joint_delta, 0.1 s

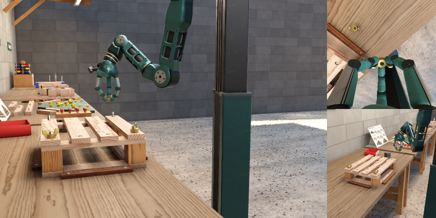R joints 34 6 123 38 -106 131, 386 -126 166, 1 -1 -100, -84 -55 0, 18, tips 0 -16 152, 15 9 152, -16 9 152. Torso joints 812. Base. Camera 173 1365 306, -2 -99 -13, -100 2 0

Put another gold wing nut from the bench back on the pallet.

R427450567488500541485t500511495i485491491m514492493 B500500500
